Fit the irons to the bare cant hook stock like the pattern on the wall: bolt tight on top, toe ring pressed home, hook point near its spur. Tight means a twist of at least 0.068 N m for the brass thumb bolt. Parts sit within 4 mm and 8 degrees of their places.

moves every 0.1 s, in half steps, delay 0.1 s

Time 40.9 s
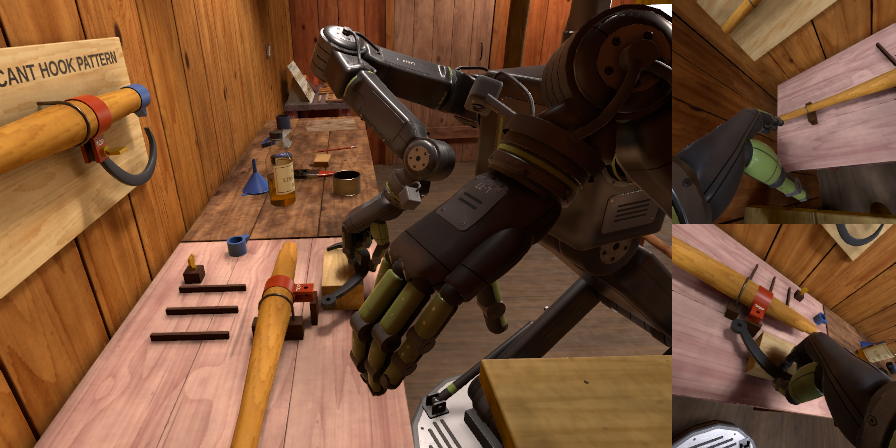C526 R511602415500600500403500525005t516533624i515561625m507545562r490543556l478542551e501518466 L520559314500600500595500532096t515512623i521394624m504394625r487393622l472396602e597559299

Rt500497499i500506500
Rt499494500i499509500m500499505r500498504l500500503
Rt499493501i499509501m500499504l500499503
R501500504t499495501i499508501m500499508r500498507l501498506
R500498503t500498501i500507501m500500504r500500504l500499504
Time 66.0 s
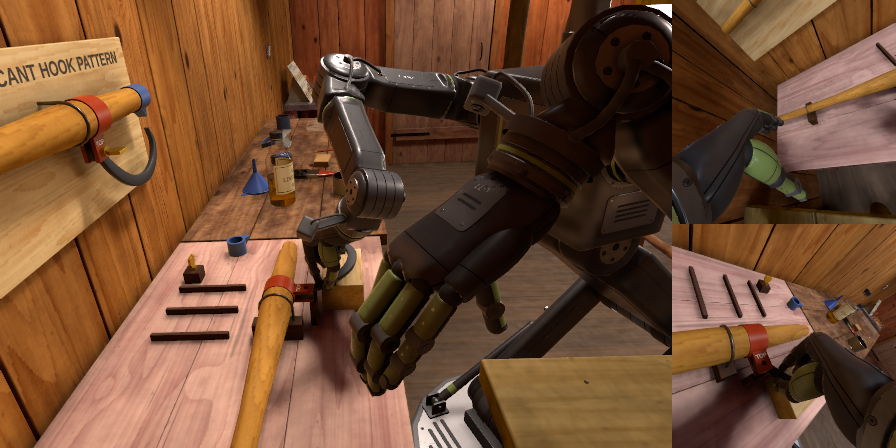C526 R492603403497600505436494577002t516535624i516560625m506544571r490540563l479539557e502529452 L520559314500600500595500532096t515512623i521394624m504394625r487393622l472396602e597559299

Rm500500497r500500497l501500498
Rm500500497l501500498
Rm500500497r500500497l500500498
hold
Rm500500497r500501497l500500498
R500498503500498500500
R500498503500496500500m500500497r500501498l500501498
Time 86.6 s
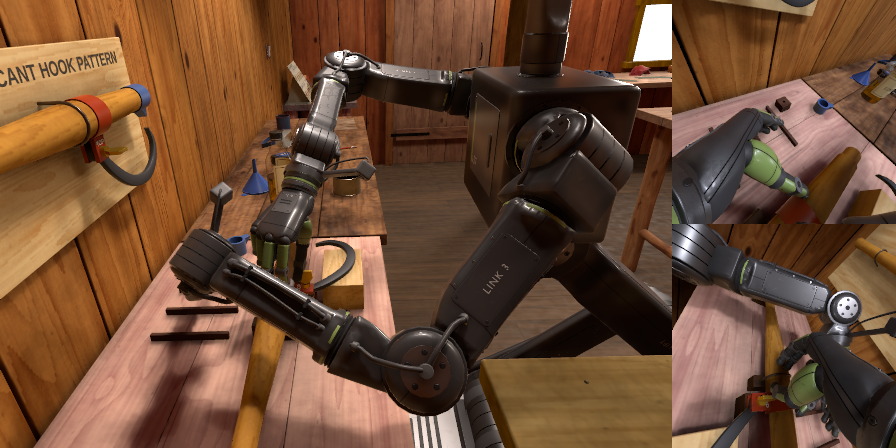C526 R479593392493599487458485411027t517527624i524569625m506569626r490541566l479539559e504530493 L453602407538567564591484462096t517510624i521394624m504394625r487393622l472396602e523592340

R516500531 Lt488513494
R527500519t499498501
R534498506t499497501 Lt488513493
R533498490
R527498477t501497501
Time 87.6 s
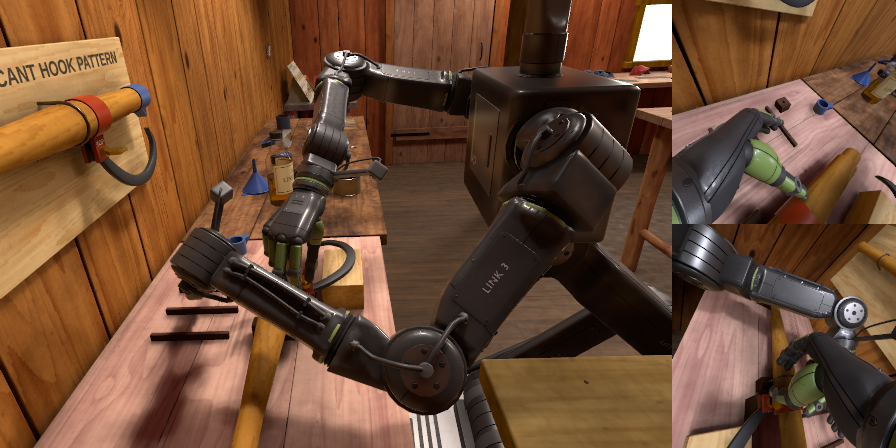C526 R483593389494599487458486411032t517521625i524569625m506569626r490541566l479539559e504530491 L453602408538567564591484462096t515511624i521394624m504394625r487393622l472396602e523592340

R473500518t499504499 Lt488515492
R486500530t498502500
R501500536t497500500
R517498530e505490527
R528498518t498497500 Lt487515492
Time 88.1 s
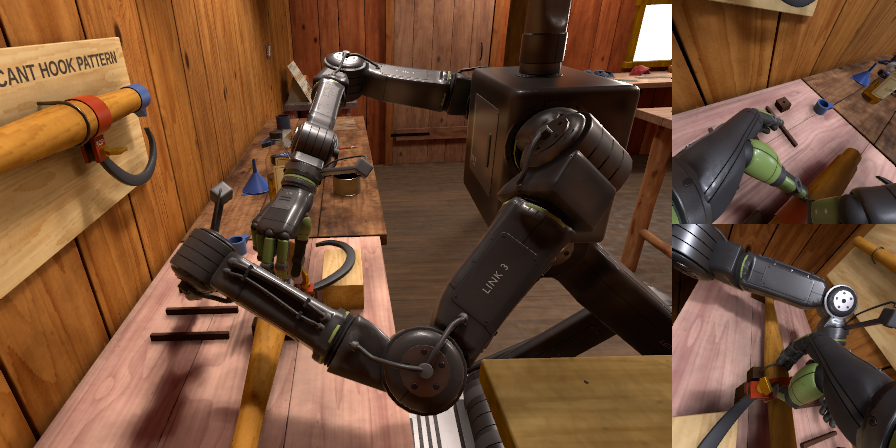C526 R480593395493599487458485411026t515528624i524569625m506569626r490541566l479539559e505530497 L453602408538567564591484463096t516511623i521394624m504394625r487393622l472396602e523592340

R522498507
Rt500497501
hold
Rt501498501
Rt502498500
Lt487515492
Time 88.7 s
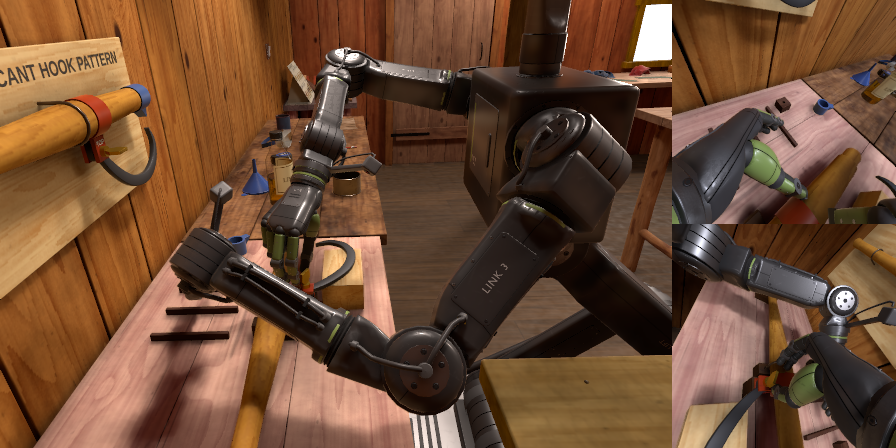C526 R483593397493599487458485411029t514525625i524569625m506569626r490541566l479539559e505529498 L453602408538567564591484462096t516511623i521394624m504394625r487393622l472396602e523592340

R504498499
Rt502499500
hold
Lt487514492
hold
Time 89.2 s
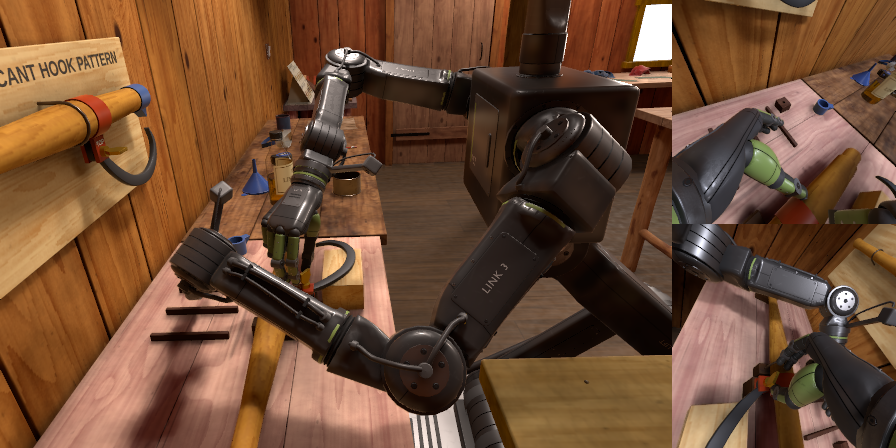C526 R483593396493599487458485411030t515524624i524569625m506569626r490541566l479539559e505529498 L453602408538567564591484462096t515511623i521394624m504394625r487393622l472396602e523592340

Rt501500500
R510498494
R524498488
R526498478t501501500
R518498469
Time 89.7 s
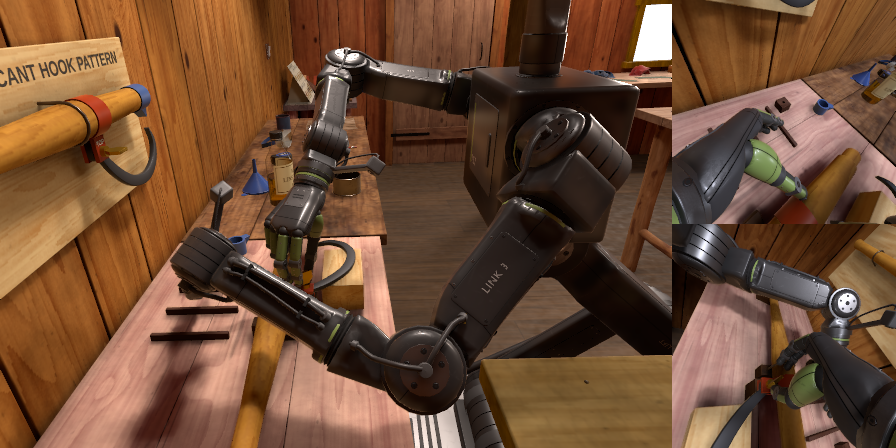C526 R486593395493599487458485411030t515524624i524569625m506569626r490541566l479539559e505529496 L453602408538567564591484463096t515511623i521394624m504394625r487393622l472396602e523592340

R501498467
R487498472t502502500 Lt488515492
R474498482
R469498498t500503500
R472498513
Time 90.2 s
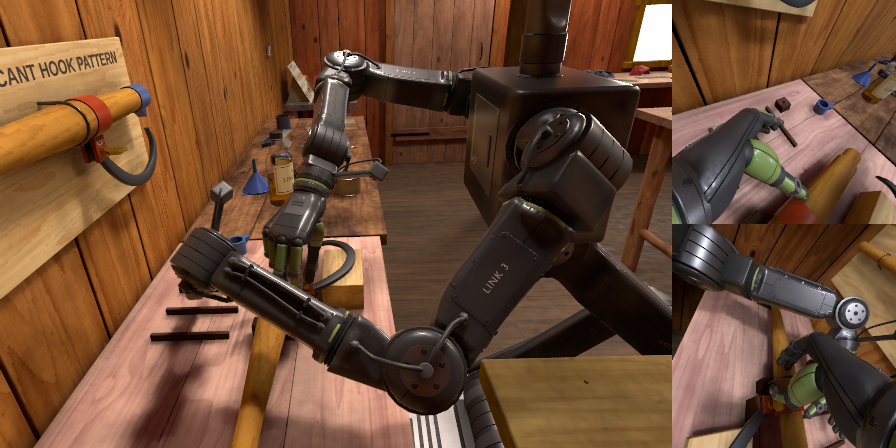C526 R483593388494599487458486411030t517524625i524569625m506569626r490541566l479539559e504530490 L453602407538567564591484463096t516511623i521394624m504394625r487393622l472396602e523592340

R481498527t498502500
R496500532
R512500532t497498500 Lt487515491
R525498523
R535498510t499496500
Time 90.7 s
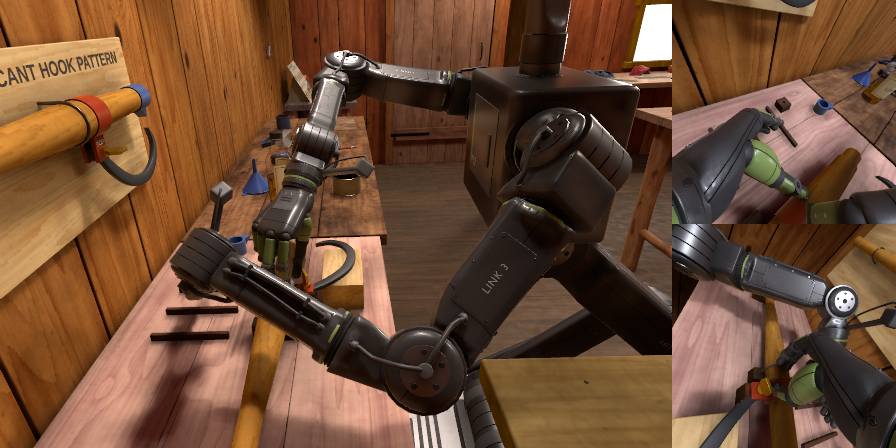C526 R481593395493599487458485411026t515528624i524569625m506569626r490541566l479539559e505530497 L453602408538567564591484463096t515511623i521394624m504394625r487393622l472396602e523592340

R535498491 Lt487515491
R529498478
R518498469t501498501
R503498466t502499501 Lt488514492
R485498470t503501500 Lt488513493
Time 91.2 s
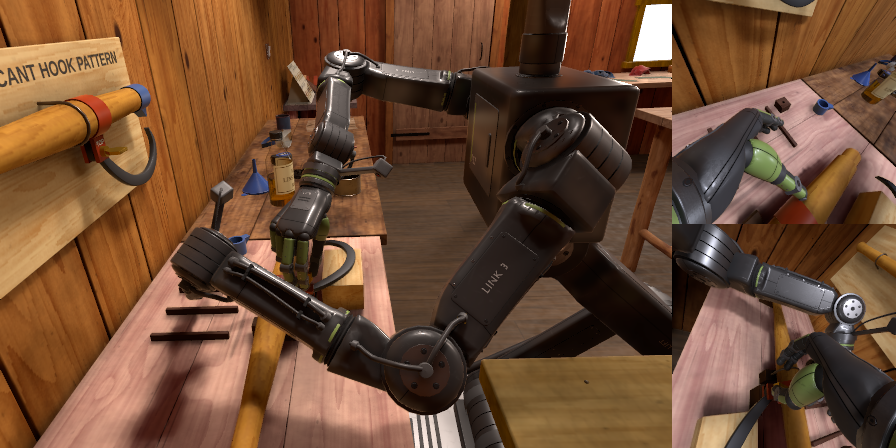C526 R487593391493599487458485411032t513522625i524569625m506569626r490541566l479539559e504530493 L453602408538567564591484463096t515511623i521394624m504394625r487393622l472396602e523592340

R472500482 Lt488512493
R470500499t501504499
R475498516 Lt487512493
R483498520t499503500
Rt498501500 Lt487512493
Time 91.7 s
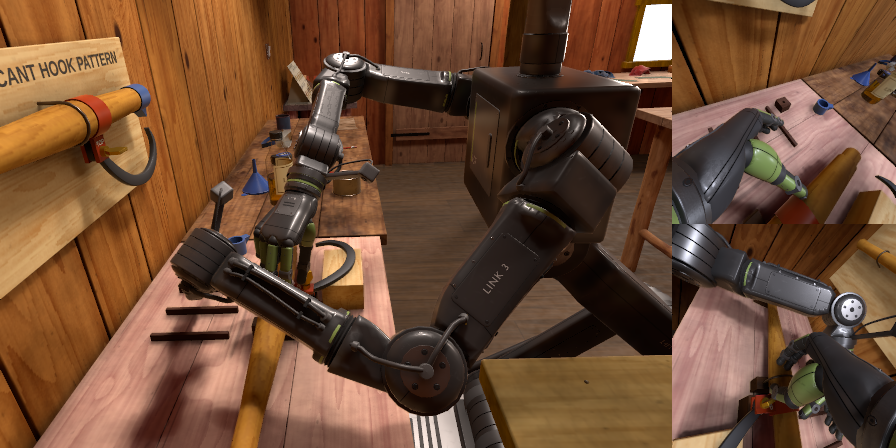C526 R480593390493599487458485411028t517526624i524569625m506569626r490541566l479539559e504531492 L453602408538567564591484463096t516510624i521394624m504394625r487393622l472396602e523592340

Rt498500500
Rt498499500
Rt498498500
R503498503
R501500507t498497500
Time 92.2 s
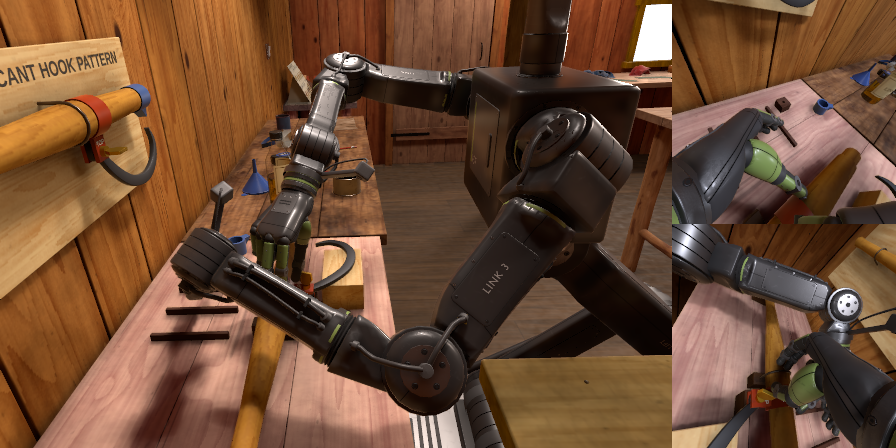C526 R480593391493599487458485411027t515527624i524569625m506569626r490541566l479539559e504531493 L453602408538567564591484463096t515510624i521394624m504394625r487393622l472396602e523592340

R501500510t498496501
R503500510
R505498509t499496501
R505498509
R506498508
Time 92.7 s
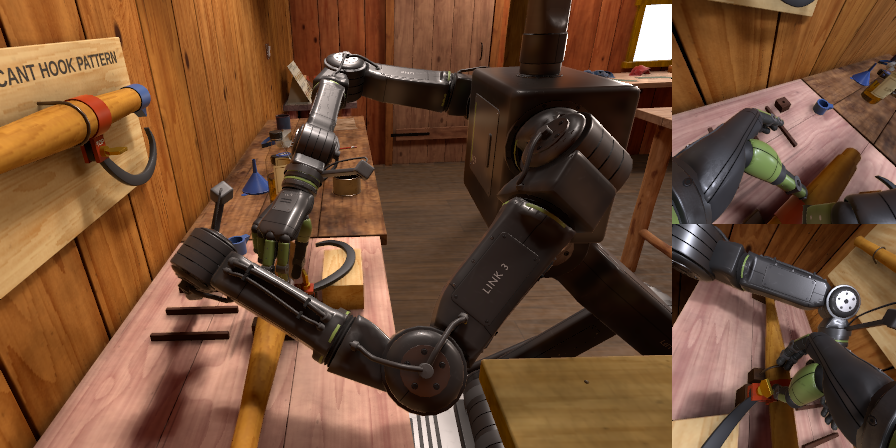C526 R480594394493599487458485411029t514525625i524569625m506569626r490541566l479539559e504531495 L453602408538567564591484463096t515510624i521394624m504394625r487393622l472396602e523592340

R508498506t501498500e502490506
R508498506e502490506
R510498505e501498504
R512498505t502498500
R514498504
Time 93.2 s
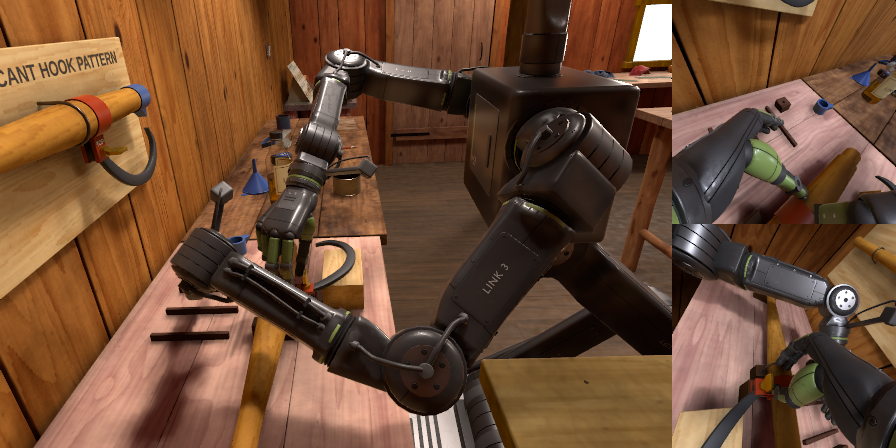C526 R481594395493599487458485411029t513525624i524569625m506569626r490541566l479539559e505529497 L453602408538567564591484463096t515511623i521394624m504394625r487393622l472396602e523592340

R514498501
R514498501
R516498500t504496501
R516498497t505495501
R517498496t506494501
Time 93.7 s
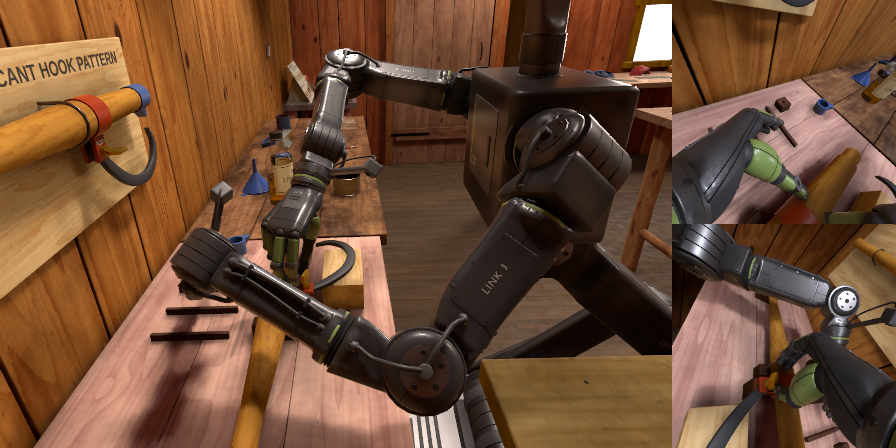C526 R483594396493599487458485411027t511527624i524569625m506569626r490541566l479539559e505529497 L453602408538567564591484463096t516511623i521394624m504394625r487393622l472396602e523592340

R519498494t508494501
R519498492t509494501
R518494490t510495501
R503498500500500500500t511497501 L503496500500500500500
Rt513498501 Lt488510494
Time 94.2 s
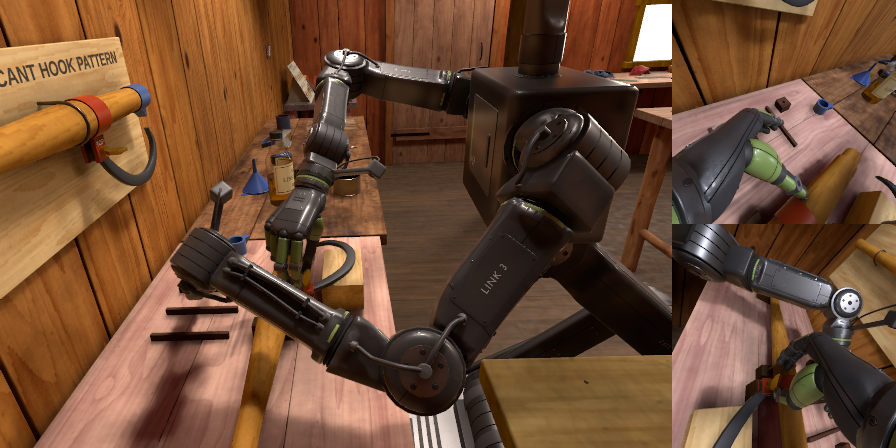C526 R484594395492599487458485411031t511523624i524569625m506569626r490541566l479539559e505530497 L453602408538567564592483463096t514512623i521394624m504394625r487393622l472396602e523592340

Rt513499500 Lt490510494
hold
Rt512499500 Lt492510495
Lt493510495
Rt512499500
Rt512500500 Lt493510495
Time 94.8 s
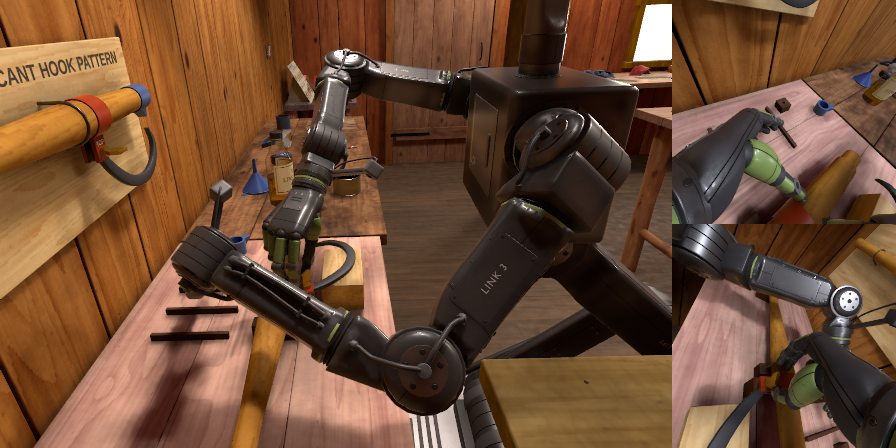C526 R483594396492599487458485411030t514524624i524569625m506569626r490541566l479539559e505530497 L452602408538567564592484463096t514513623i521394624m504394625r487393622l472396602e523592340

L505500496t494510495
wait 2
Rt512500500 Lt494510495
hold
Rt512501501
R510492497 L504496499t494510495
R506480498500502500500 L499494508500500500500
R504468499500504503500t512491500i500509500m500510500 L493488514
R504456502498512501500t511489499 L483480504t497507496
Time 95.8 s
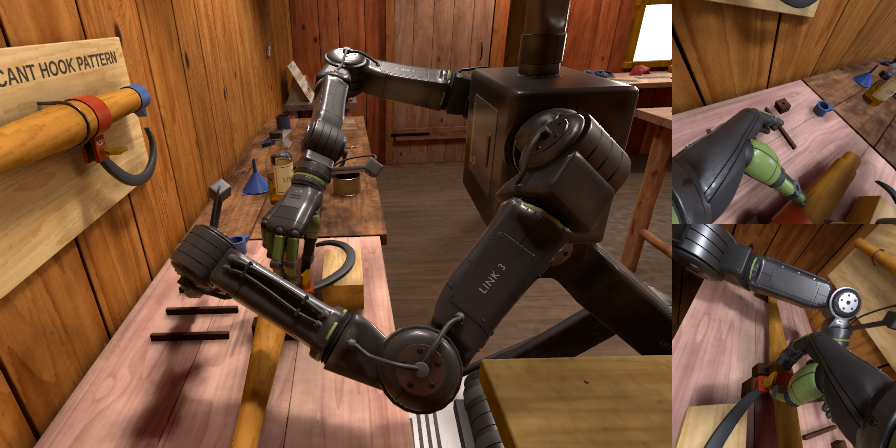C526 R482592396491599488457485411035t519520626i524571625m506570626r490541566l479539559e505528498 L451601409538566565592483464096t511519620i521394624m504394625r487393622l472396602e522591342

R498458513497522500500t508491498 L477474483498502501500t499504497
R480478532498530501500t494497499 L483472449t505493503
R467492554498536501500t490501500 L492470420501502502500t506490505
R459498569497536500500t490502500 L500468408
R454502579497534500500 L509460411494498502500t502495503
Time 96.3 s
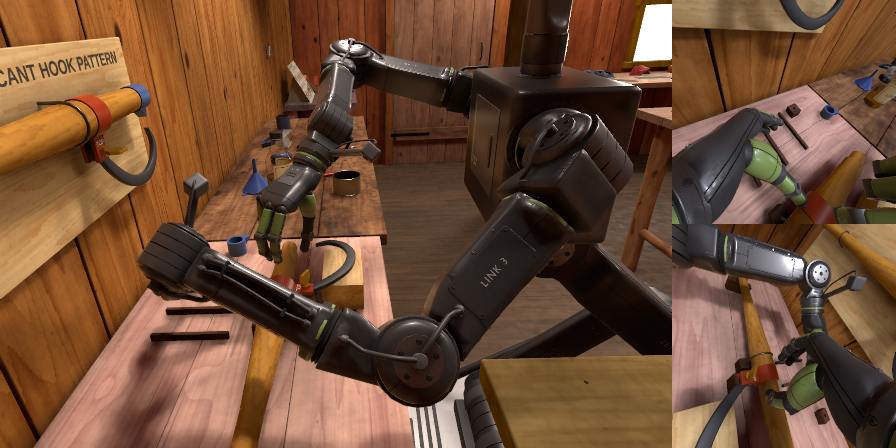C526 R476586406487599489434483427049t518514624i524578625m507579626r490541566l479539559e507525505 L448594393538567564591484463096t514514622i521394624m504394625r487393622l472396602e521585337

R449506585500534500500 L518448422482496507500
R449510588500532500500 L526440438475494511500
R449512588498530501500 L531438453471490512500
R448514587498528501500 L527448467474492509500
R448516587500530500500e514508535 L515472484485496505500
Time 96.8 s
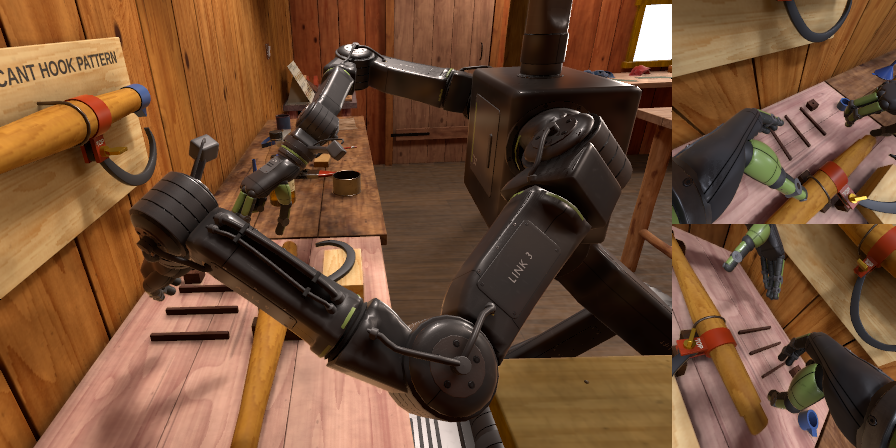C526 R461589430484598492415482450049t516515624i524578625m507579626r490541566l479539559e511529519 L453580376527582550595485472096t515512623i521394624m504394625r487393622l472396602e525576325

R446518585500530500500
R448518584500532503500 L501498502
R451522581498534501500
R456524574498534501500
R462526561498536501500 L503498503
